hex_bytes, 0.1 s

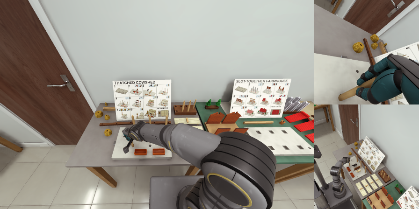R -152 549 311, -1 100 2, -72 -3 69, 5, tips 12 29 104, 20 43 105, 4 50 105. Base. Camera 662, 0 68 74, 100 0 0

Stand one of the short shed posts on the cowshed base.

7F880081880881B7FDFFF800800800800800800800800800800800800
